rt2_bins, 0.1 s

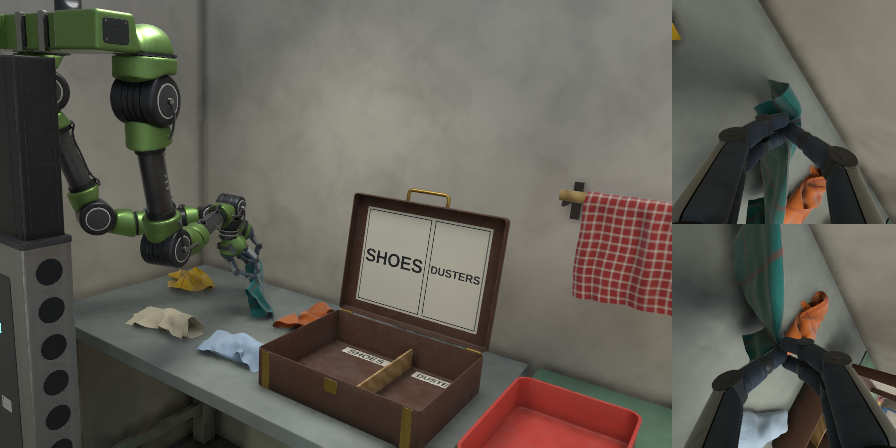R 529 -153 933, 41 -42 -81, 57 -57 59, 0, tips 0 -5 145, 12 4 146, -12 4 146. L 659 -23 933, 49 -6 -87, 65 -65 41, 0, tips 0 8 145, 12 -3 147, -12 -5 146. Base. Camera -783 -1378 1532, 80 56 -23, 58 -81 5

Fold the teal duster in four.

0 125 132 125 128 128 128 255 128 128 128 128 128 128 128 128 128 125 131 125 126 129 127 254 128 128 128 128 128 128 128 128 128 128 128 128
